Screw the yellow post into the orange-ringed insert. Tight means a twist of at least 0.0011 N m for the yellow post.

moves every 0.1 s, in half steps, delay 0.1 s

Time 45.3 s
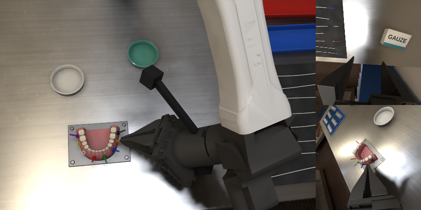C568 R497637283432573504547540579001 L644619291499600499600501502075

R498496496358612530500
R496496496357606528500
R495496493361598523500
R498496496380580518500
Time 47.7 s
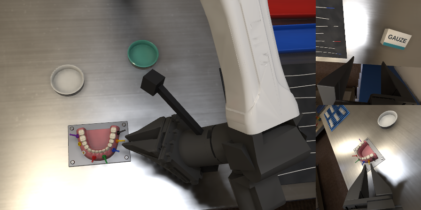C568 R499636282433574509520507598012 L644619291499600499600501502075

R492508501
hold
R500504496
hold
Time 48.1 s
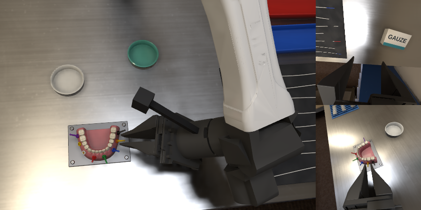C568 R497637283433573511509492599012 L644619291499600499600501502075

R502502498494502497488
R502502500474524501500
R502504502445552505500
R500500502411578509500
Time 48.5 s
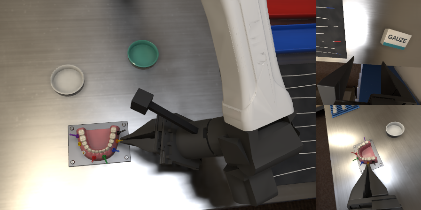C568 R497638283433574511511495599001 L644619291499600499600501502075

R498496502386596517500
R498496502371606528500
R498496504366614533500
R498496500360616533500
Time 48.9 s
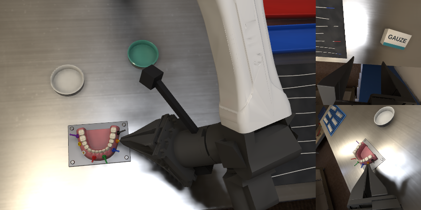C568 R497637283432573503547540579001 L644619291499600499600501502075

R498496498358612530500
R496496498357606526500
R496496498361598523500
R498496498380580516500
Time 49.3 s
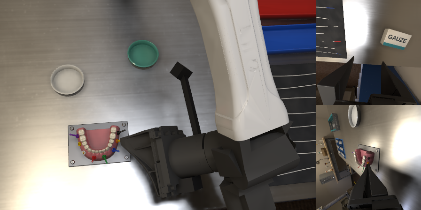C568 R497637283422563498563577511001 L644619291499600499600501502075

R498494500406560511500
R498494500437538508500
R498496500461522504500
hold
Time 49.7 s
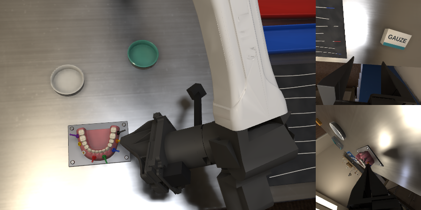C568 R497637283418557494555574461001 L644619291499600499600501502075

hold
R506492505518490500510
R511488509547474495500
R511488509583452490500
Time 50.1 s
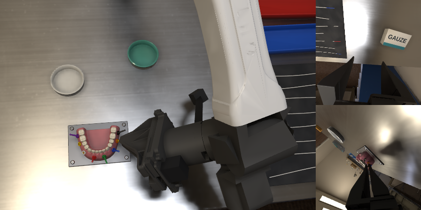C568 R497636283418557494554573457011 L644619291499600499600501502075

R509492509614430485500
R508498503633412481500
R506502497639398477500
R505504494639388473500
